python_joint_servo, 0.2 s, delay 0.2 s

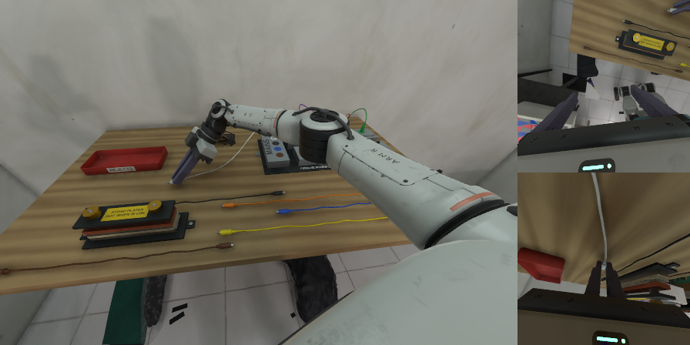R joints 85 13 -95 36 -44 67 102, 645 -14 33, 3 71 -71, -100 4 -1, 12. L joints -19 136 36 92 134 -96 27, 411 326 286, 0 0 -100, 0 -100 0, 128. Torso joints 322. Base. Head -29 42. Camera 144 -40 439, 66 -36 -66, -48 -88 0
right.servo_j([1.480, 0.232, -1.660, 0.630, -0.766, 1.162, 1.789])
right.gripper.move(0.012)
left.servo_j([-0.327, 2.373, 0.633, 1.611, 2.331, -1.674, 0.473])
left.gripper.move(0.128)
torso.move(0.322)
base.move(0.000, 0.000, 0.000)
head.move(-0.498, 0.726)

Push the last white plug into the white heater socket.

right.servo_j([1.651, 0.370, -1.703, 0.792, -0.838, 1.273, 1.818])
right.gripper.move(0.000)
